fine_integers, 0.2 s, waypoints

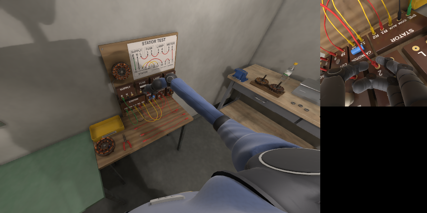R 943 -208 280, 70 12 -71, 21 91 36, 0, tips 0 -24 169, 15 15 178, -15 -25 120. Base. Head -20 45. Camera 133 -34 931, 66 -23 -72, -34 -94 0
94283,-20751,28027,4325,23455,3397,0,0,-2422,16878,1517,1496,17809,-1517,-2506,11958,0,0,0,-3424,7920

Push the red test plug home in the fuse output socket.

94297,-20837,27915,4317,23425,3425,0,0,-2454,16893,1517,1543,17839,-1517,-2530,12001,-1,1,-2,-3419,7919
